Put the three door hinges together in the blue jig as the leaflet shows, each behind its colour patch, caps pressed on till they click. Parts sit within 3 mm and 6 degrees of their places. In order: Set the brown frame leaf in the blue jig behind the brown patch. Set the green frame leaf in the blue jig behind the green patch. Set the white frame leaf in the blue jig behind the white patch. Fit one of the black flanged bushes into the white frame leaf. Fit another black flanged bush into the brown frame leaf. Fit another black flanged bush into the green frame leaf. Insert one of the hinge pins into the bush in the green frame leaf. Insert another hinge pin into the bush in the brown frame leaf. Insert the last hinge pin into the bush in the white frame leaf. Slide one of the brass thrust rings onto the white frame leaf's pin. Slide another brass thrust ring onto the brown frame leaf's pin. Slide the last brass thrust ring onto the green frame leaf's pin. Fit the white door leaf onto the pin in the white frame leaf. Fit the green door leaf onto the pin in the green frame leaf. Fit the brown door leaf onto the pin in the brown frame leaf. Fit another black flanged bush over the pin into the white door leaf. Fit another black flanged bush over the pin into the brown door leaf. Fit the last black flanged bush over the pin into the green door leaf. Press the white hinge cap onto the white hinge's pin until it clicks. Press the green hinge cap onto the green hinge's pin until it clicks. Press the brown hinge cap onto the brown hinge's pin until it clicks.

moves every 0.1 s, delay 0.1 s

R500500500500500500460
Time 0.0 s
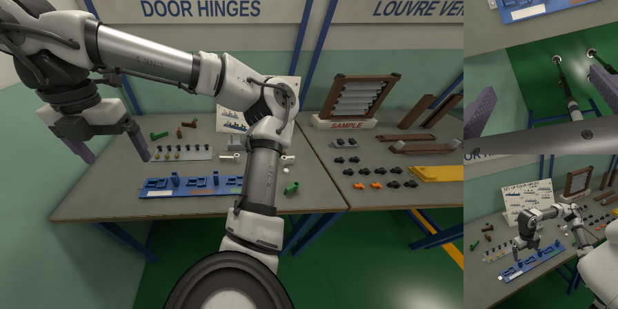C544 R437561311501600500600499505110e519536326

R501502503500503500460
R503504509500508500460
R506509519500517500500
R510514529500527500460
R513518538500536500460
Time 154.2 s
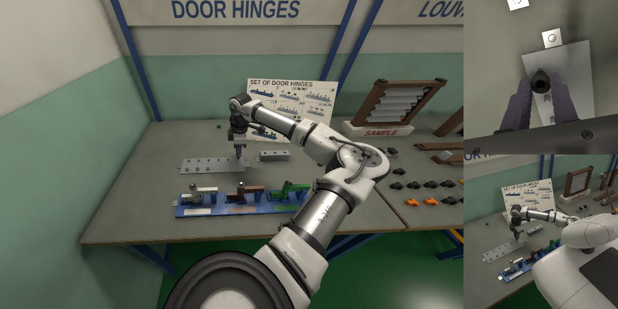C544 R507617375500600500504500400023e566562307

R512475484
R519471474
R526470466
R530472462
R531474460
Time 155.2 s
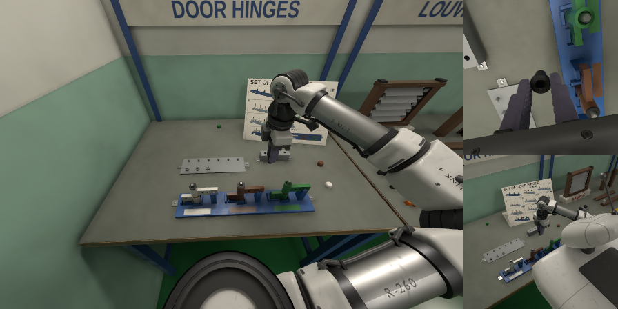C544 R534590340500600501505501400023e583552270

R529489462e503493449
R521496473
R513502485
R505503493
R502501498500501500500
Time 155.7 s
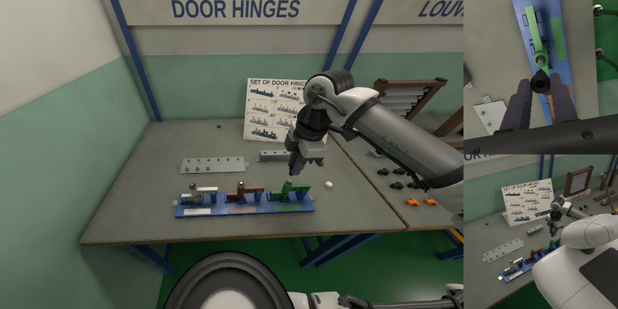C544 R545587326500600500505500400023e585550248

hold
hold
R501508501
R501515502500500499500
R501516502
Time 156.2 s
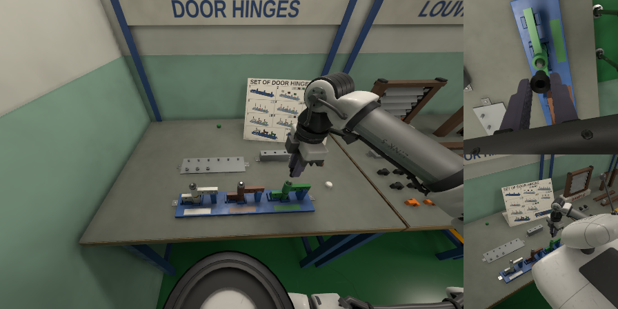C544 R545588326500600500504500400023e585551247

R500514501
R501511500
R501508500
R500507500
R499508500
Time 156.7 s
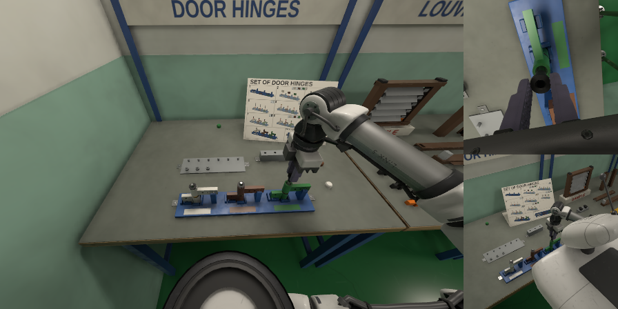C544 R546595326500600500504500400023e586554247

R500510500
R500512500
R500512500
R500512500
R500509500
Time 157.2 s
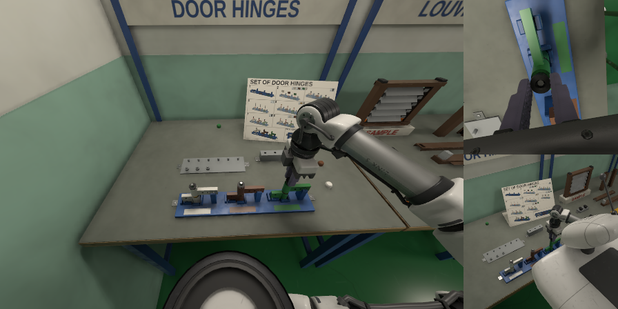C544 R546601326500600500504500400023e587556247

R500506500
R500503500
hold
hold
R500500500500500500512
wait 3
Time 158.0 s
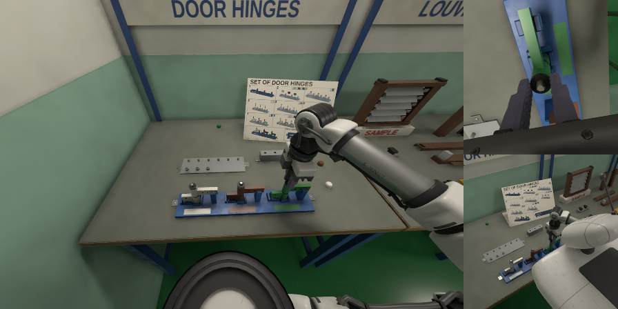C544 R546603326501600500504500400023e587558247

hold
hold
R500499500
R500494500
R502488500
R512486503
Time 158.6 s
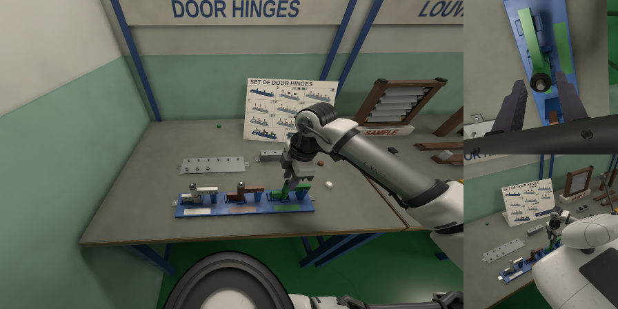C544 R545602326500600500504500400035e587557247

R524489506500500500503
R538497510e498493493
R549505512e497490493
R553511513e499497497
R553516514e502508503
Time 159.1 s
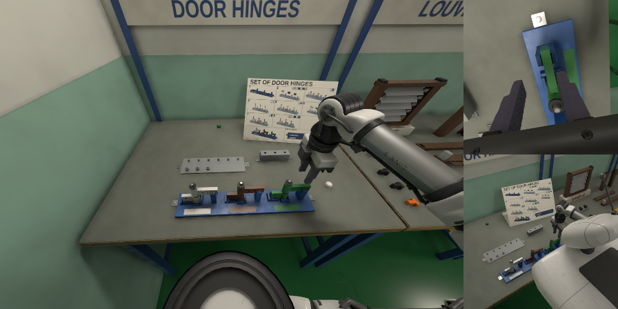C544 R561599330500600500504500400038e586554244

R552520514500499499500e504515506
R551522513e504517508
R547524512e503514509
R541524511
R528520508
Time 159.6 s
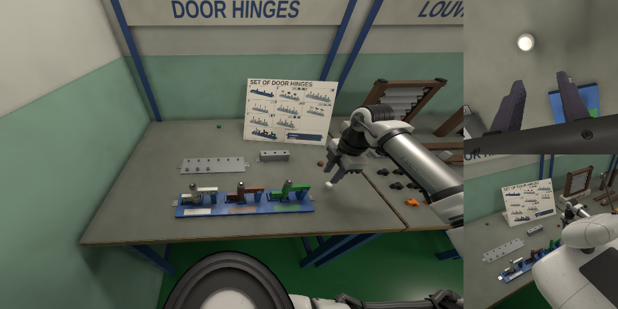C544 R588610337500600500504500400038e588561247

R516516505
R506508503
R502503501
hold
hold
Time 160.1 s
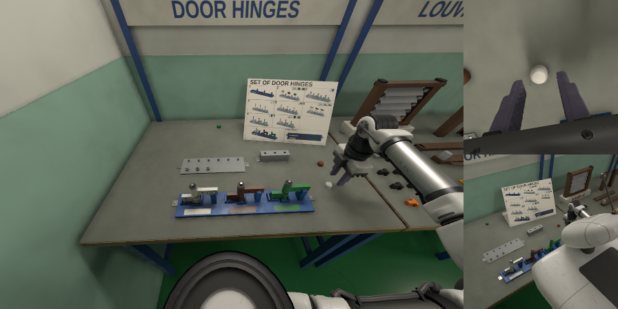C544 R597616340501600500505500400038e588565249

R497506501
R494514502
R494521503500500501500
R496524503
R498520501
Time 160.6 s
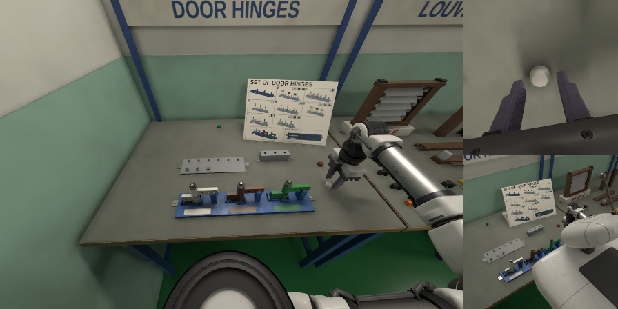C544 R595623340500600500504500400038e589567250

R499513500
R501506500
hold
R500500500
R500500500500500500476
hold
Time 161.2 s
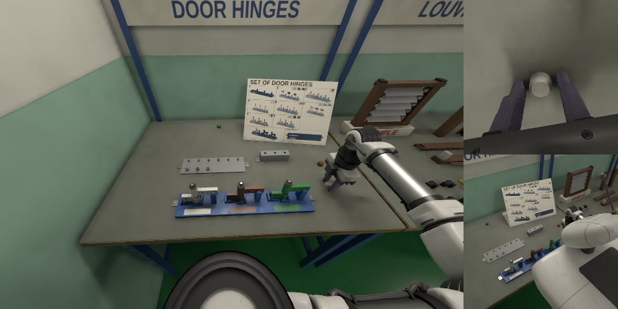C544 R594628341500600500505500400038e589570250

R500500500
hold
hold
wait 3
R499493500
R498484499
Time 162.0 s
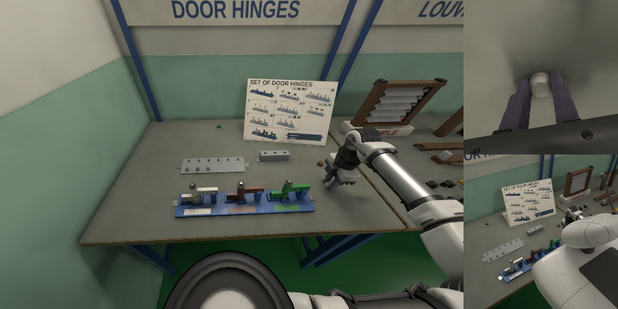C544 R594628341500600500505500400024e589570250

R491474498
R481467497
R468464496
R458465495
R451469493
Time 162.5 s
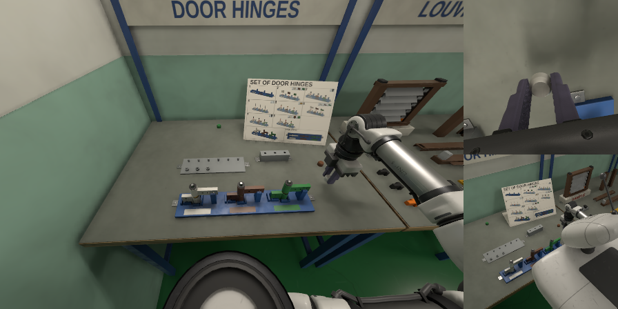C544 R586614339500600501504501400024e588563249

R448473492
R446476492
R445479493
R444481493
R443483492500500501500
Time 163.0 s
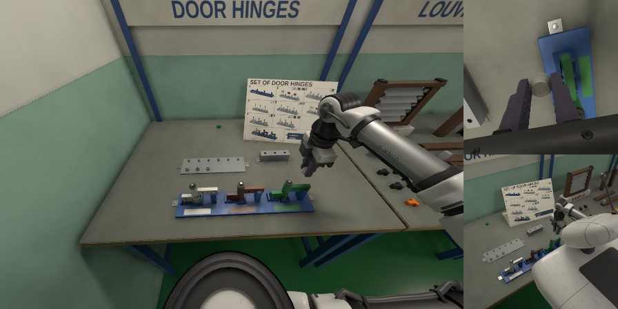C544 R559599335501600500504500400024e586553250

R443484492
R442485492
R442487492
R442488492
R441489492e491494536
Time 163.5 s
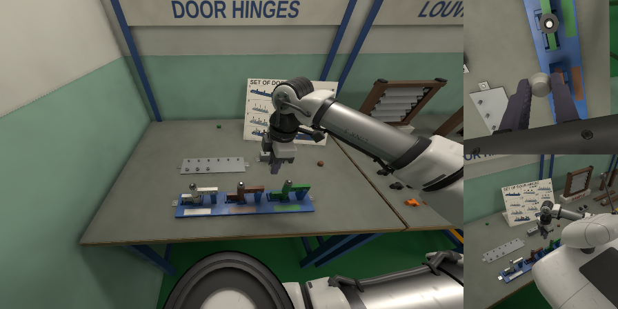C544 R528591331501600500504500400024e582544259

R441490492e489498542
R441493493e487501547
R441494492500500501500e481496547
R441495492e476499551
R442497492e472502554
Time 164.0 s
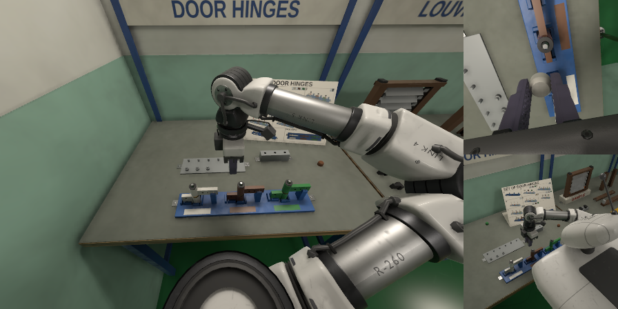C544 R497586326501600500504500400024e574540281

R444502492e468502551
R449506493500500501500e467504546
R465509495e476511535
R481511497e487510520
R493508499e496506508
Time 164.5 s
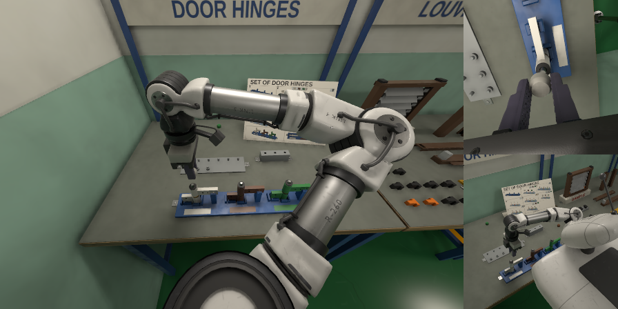C544 R470587322501600500504500400024e558542307

hold
R500500500
hold
R500501500
R500507500
R500515501
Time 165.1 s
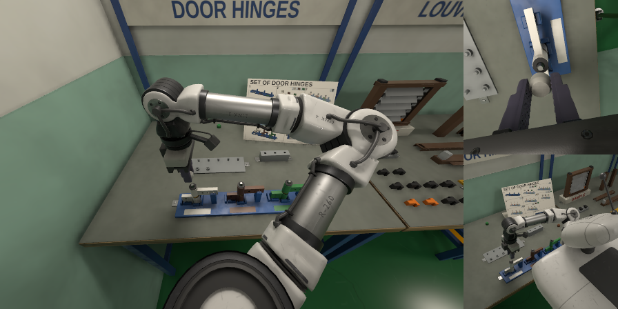C544 R468590322500600501504501400024e557543309

R500519501
R500519501500500499500
R500514500
R500510500
R500507500
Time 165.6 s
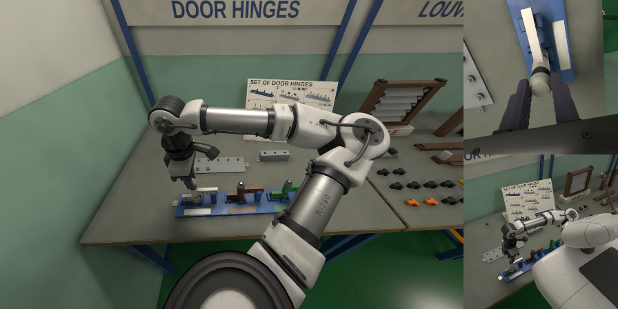C544 R468599322501600500504500400024e557546310

R500506500
R500506500
R500506500
R500505500
R500505500
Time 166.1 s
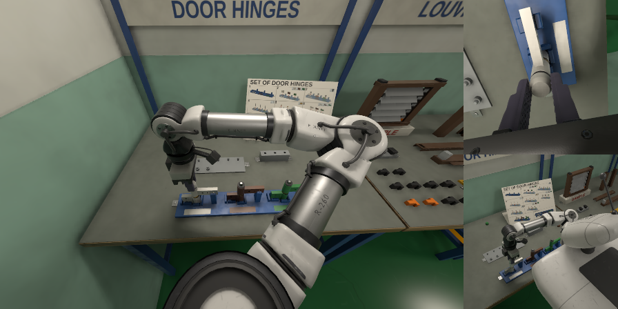C544 R468602322501600500504500400024e557548311

R500507500
R500509500
R500509500
R500509500
hold
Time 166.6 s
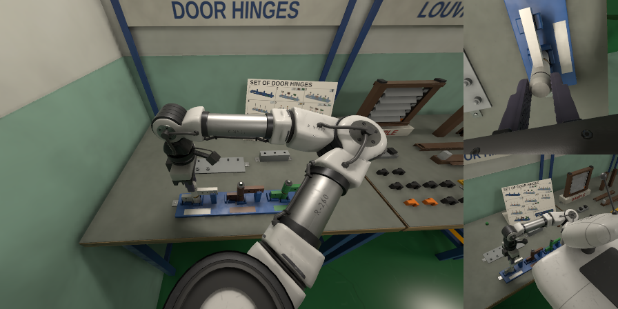C544 R468602323501600501504501400024e557548311

hold
R500505500
R500502500
R501500500
R501498499
hold
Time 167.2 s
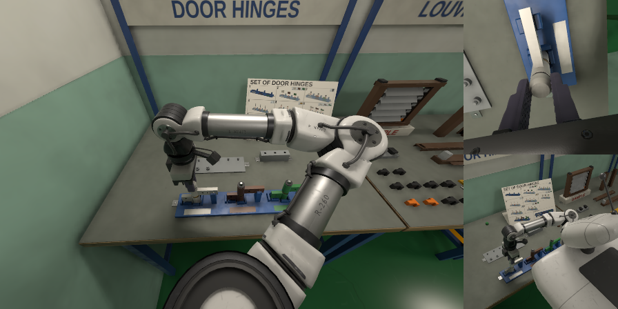C544 R469602322501600500504500400024e558548311

hold
hold
hold
R500500500500500500513
hold
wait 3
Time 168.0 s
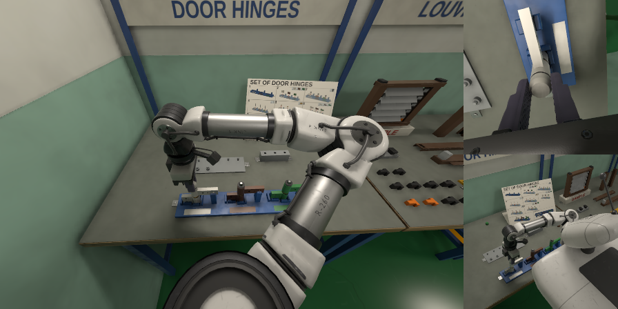C544 R469602322501600500504500400031e558548310

hold
R500495501
R500488501
R502482510
R504481524
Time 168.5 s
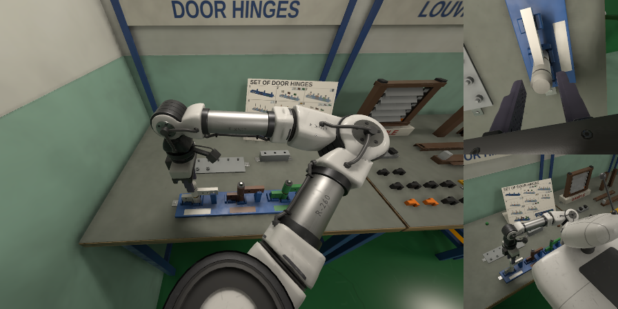C544 R469600322501600500504500400037e558547310

R506485540
R508493553
R510500560
R510506561
R510509561
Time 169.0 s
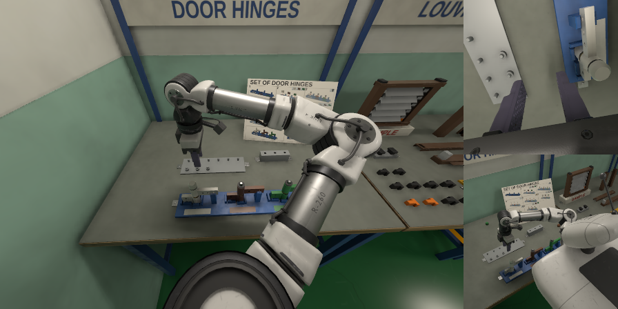C544 R472594345501600500504500400037e555548313

R509511561
R509513560
R509514560
R509515560
R509517560
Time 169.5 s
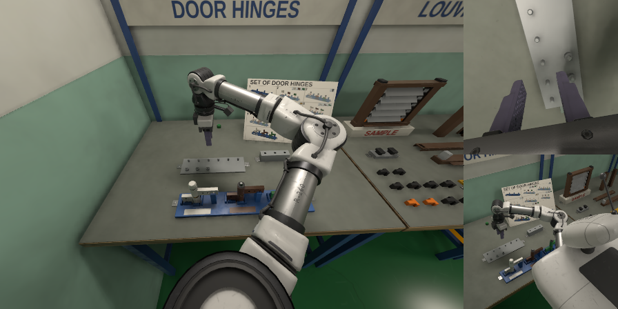C544 R477599377501600499504499400037e547554321

R509519560
R509520559
R509520557501500500500
R508521553
R506521544
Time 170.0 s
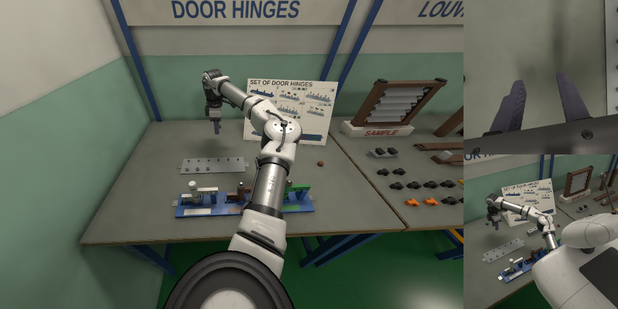C544 R482609409500600499504499400037e528561332

R504517530
R502512516
R500505507
hold
hold
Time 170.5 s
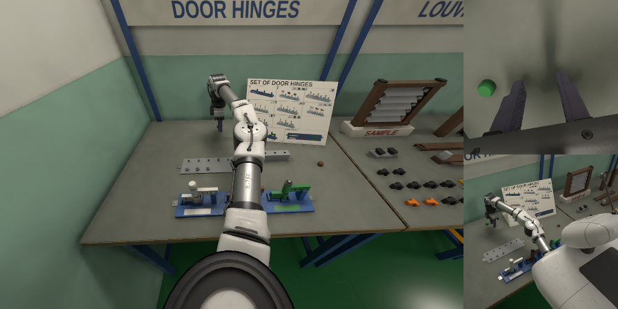C544 R484616423500600500504500400037e512566337

R500500500
B504500500
B515501500
B531502500
B543503500
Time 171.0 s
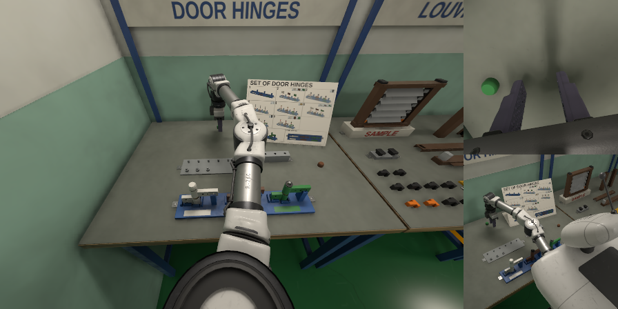C544 R484616423500600501504501400037e512566339

B546503500
B538502500
B522501500
hold
hold
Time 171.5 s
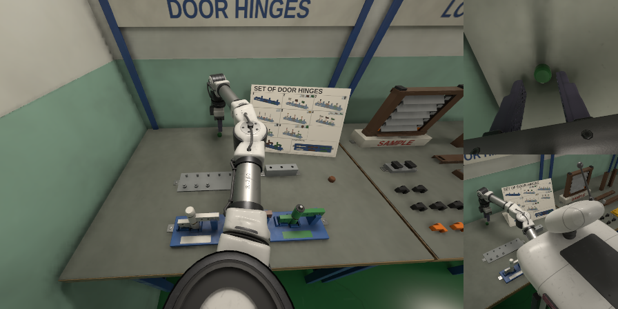C544 R484617423500600500504500400037e512566336

hold
hold
hold
hold
hold
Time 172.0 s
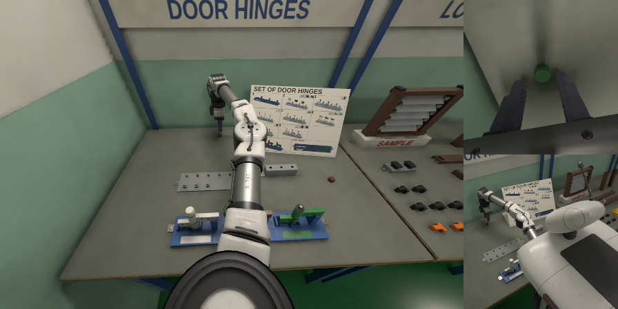C544 R484616423500600501504501400037e512566337

hold
R498507500
R496514500
R496522500
R497524500
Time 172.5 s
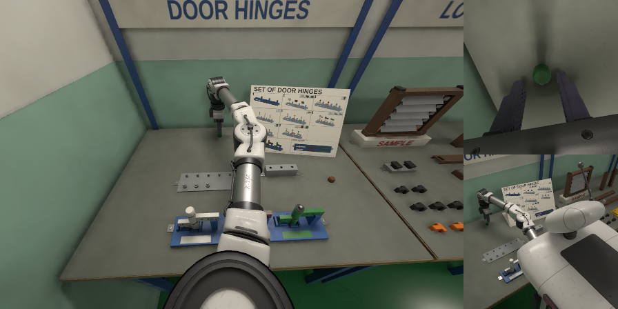C544 R483620423500600501504501400037e512567337

R499520500
R500513500
R500506500
hold
hold
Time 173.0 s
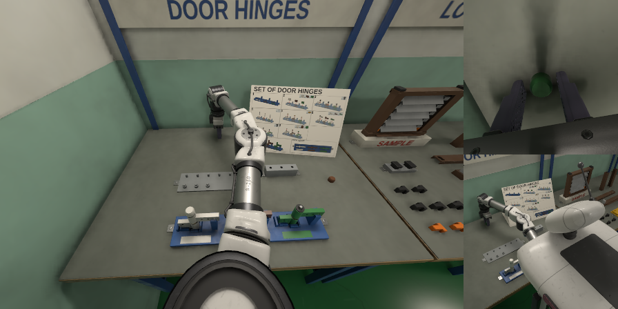C544 R482628423500600501504501400037e513572337

R500500500500500500477
hold
hold
hold
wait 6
R501493498
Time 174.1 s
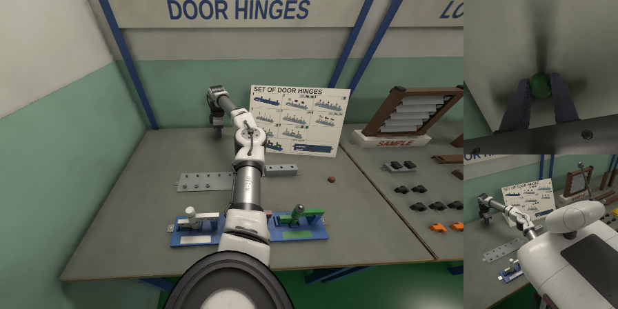C544 R482628423500600501504501400023e513572338

R504485495
R512477483
R520473469
R527472459
R530474454
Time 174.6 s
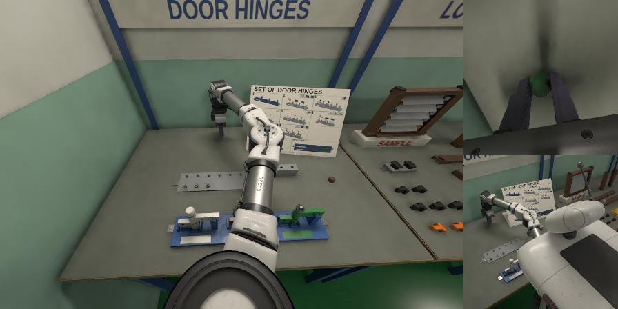C544 R486621418501600501504501400023e527566334

R532477452
R532478451
R533479450
R533481450
R533481450
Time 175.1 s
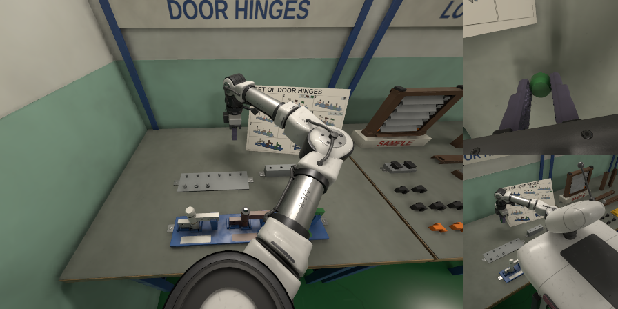C544 R504607390500600501504501400023e556558316

R533482450
R533483449
R533483449
R534484449
R534485450500500500500
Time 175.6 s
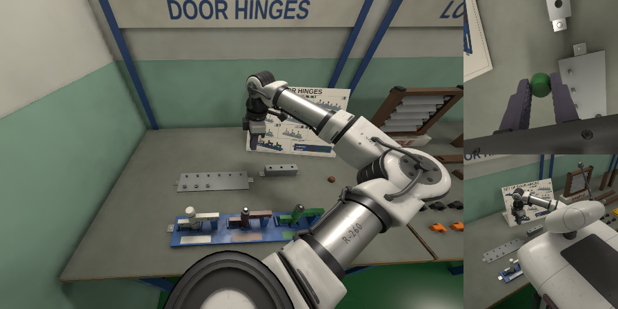C544 R522597363500600501504501400023e575554291

R534486449e520496442
R533487449e514488437
R533489450e509490438
R531491454
R523496466
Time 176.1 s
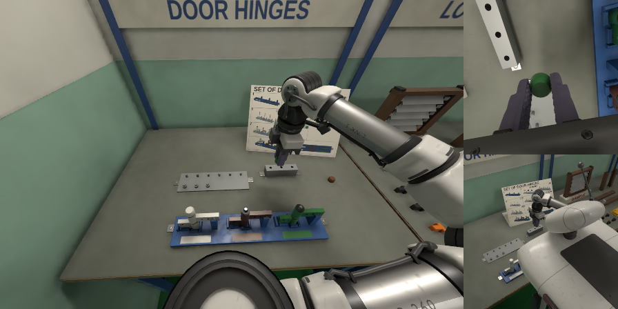C544 R538591339500600502504502400023e584550259

R514501479e500499472
R507502490e498495485
Re499497495
hold
hold
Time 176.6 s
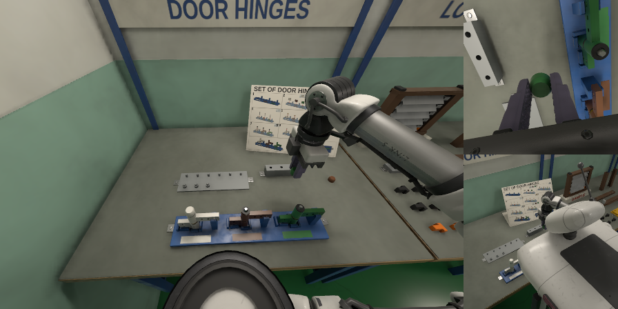C544 R547590326500600501504501400023e585550246

B499500500
B490500500
B475500500
B461500500
B455499500
B458499500
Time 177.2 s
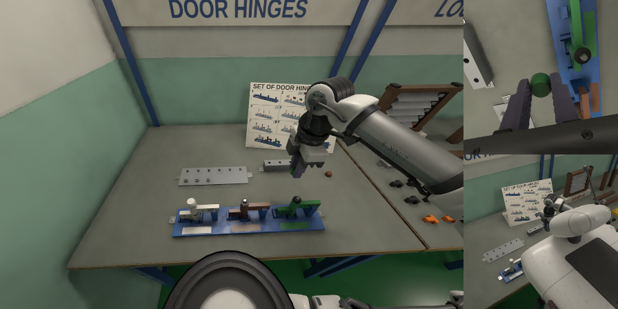C544 R546590326500600501504501400023e585550246

B470500500
B487500500
hold
hold
hold
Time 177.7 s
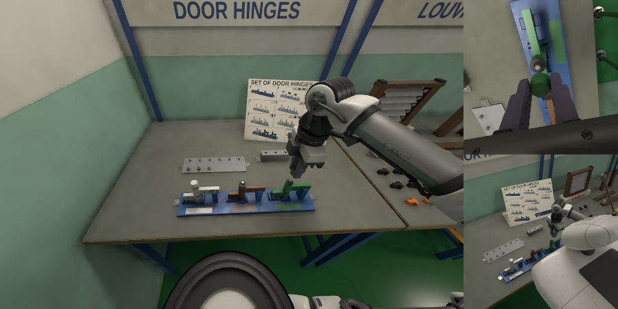C544 R547590326500600501504501400023e585550246

hold
hold
hold
R500508500
R501515500499500500500
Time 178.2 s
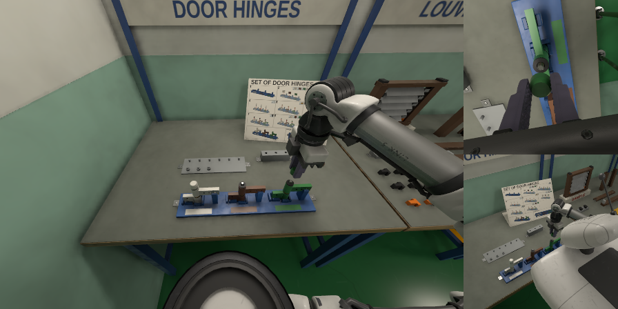C544 R546590326500600501504501400023e585550246

R501519501
R500519501
R500515500
R500510500
R501507500
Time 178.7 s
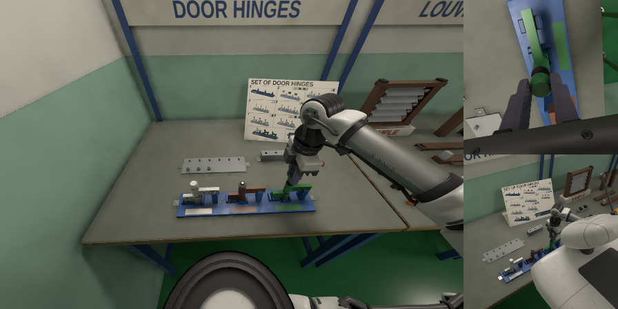C544 R547598326500600500504500400023e586554246

R501507500
R500506500
R500505500
R500505500
R500506500
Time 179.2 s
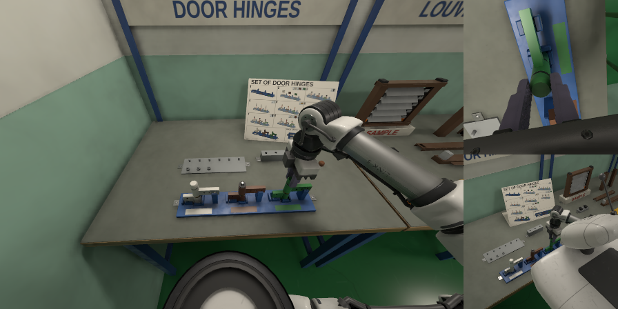C544 R547602326500600500504500400023e587556246

R500508500
R500509500
R500509501
R500510501
hold
R500509500
R500507500
R500504500
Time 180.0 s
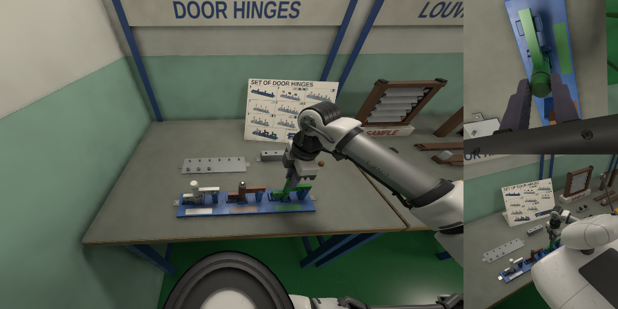C544 R547602326500600501504501400023e587557246

R500502500
R499500500
hold
hold
hold
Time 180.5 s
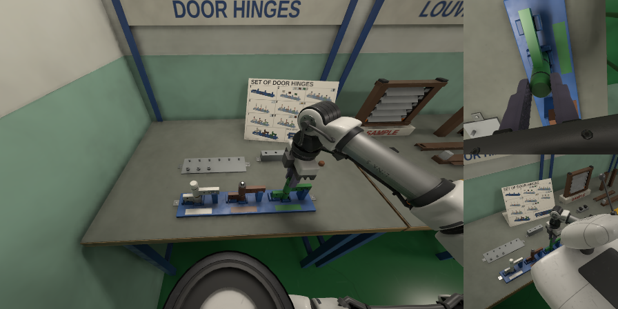C544 R547602326500600500504500400023e587556246

R500500500500500500514
hold
hold
hold
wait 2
R500496500
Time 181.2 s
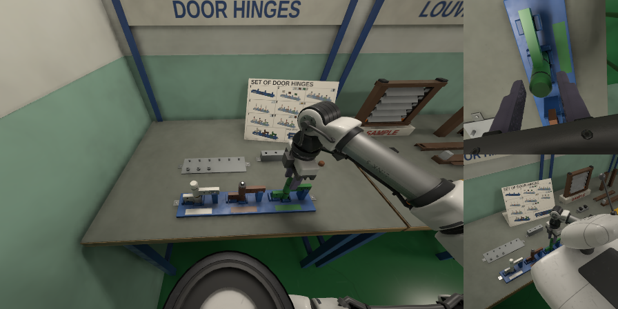C544 R547602326500600500504500400037e587556246

R501488500
R507482505
R516480512
R527486521
R539496530
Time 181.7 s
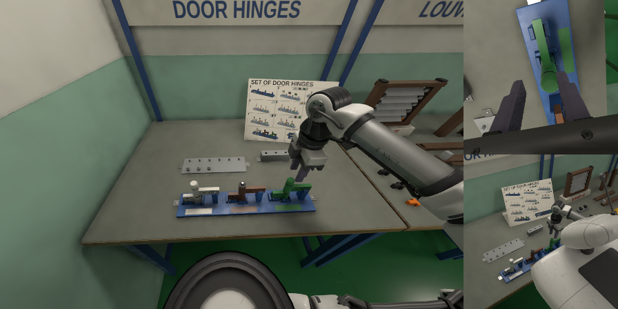C544 R551594330500600500504500400037e586554247

R546505535
R547512536
R546516536
R546519535
R546522535
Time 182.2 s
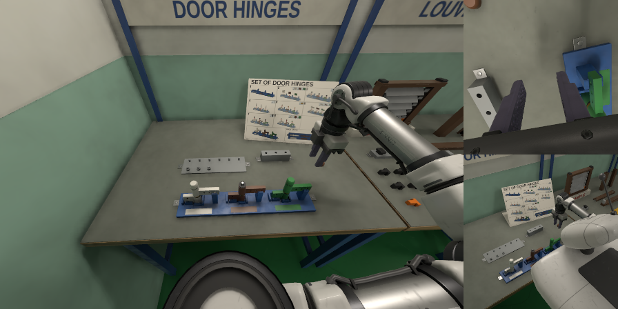C544 R575599348499600500504500400037e586557259

R545524535
R542526533
R540528531500500499500
R532526525
R521520516
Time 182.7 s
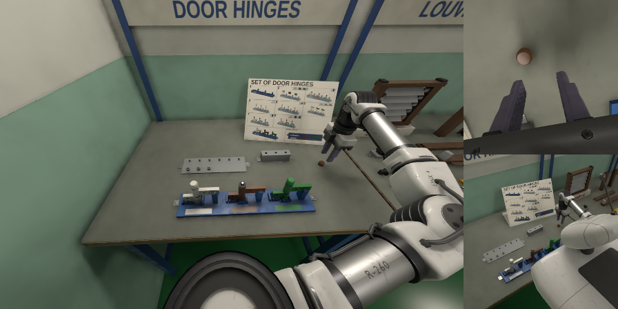C544 R598612366499600499504499400037e584564276

R511513508
hold
hold
hold
R498507501
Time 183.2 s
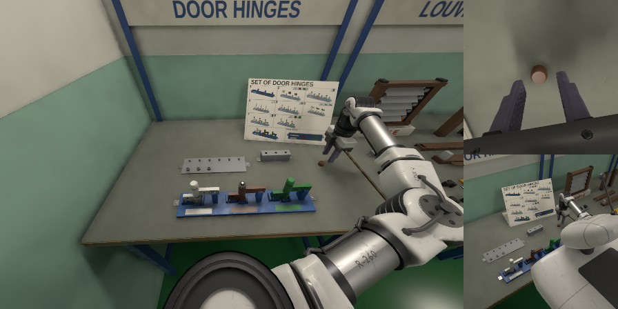C544 R602617369500600500504500400037e583567281

R495514503
R495521503
R497523502
R499519501
R499513500
